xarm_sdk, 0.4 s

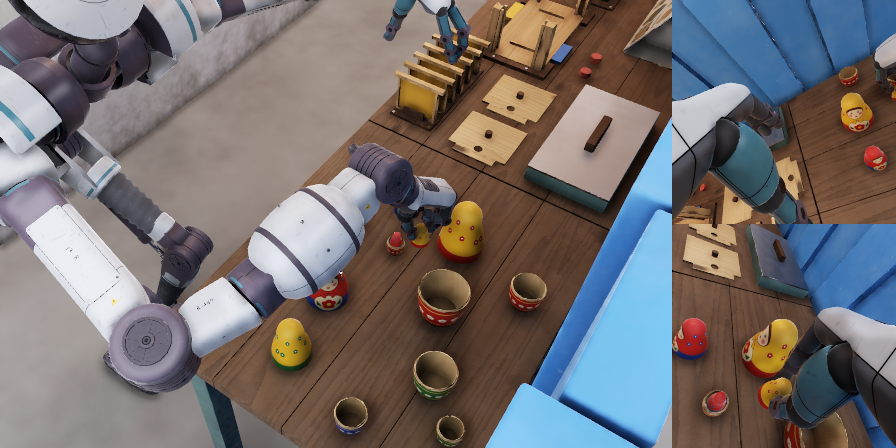R 764 146 135, 0 0 -100, 62 78 0, 10, tips 21 36 154, 24 78 156, 8 55 84. L 614 426 341, 0 0 -100, -100 0 0, 119, tips 21 13 152, 30 -130 154, 6 -130 154. Camera 1009 -664 1135, -31 57 -77, 88 48 0
right.set_servo_cartesian([764.3, 146.3, 134.6, 179.8, -0.1, 141.4])
right.set_gripper_position(73)
right.move_thumb(21.5, 35.7, 153.7)
right.move_index(23.6, 78.0, 155.7)
right.move_middle(8.5, 54.7, 83.5)
left.set_servo_cartesian([614.3, 425.6, 340.7, 180.0, -0.1, -90.0])
left.set_gripper_position(850)
left.move_thumb(21.3, 13.5, 151.9)
left.move_index(30.0, -129.6, 153.6)
left.move_middle(5.8, -130.1, 154.5)

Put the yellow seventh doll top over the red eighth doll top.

right.set_servo_cartesian([707.9, 168.6, 116.0, 180.0, -0.4, 141.5])
right.set_gripper_position(0)
right.move_thumb(22.2, 42.2, 152.4)
right.move_index(24.4, 71.4, 154.2)
right.move_middle(8.4, 54.7, 83.4)
left.set_servo_cartesian([614.3, 425.6, 340.8, 180.0, 0.0, -90.0])
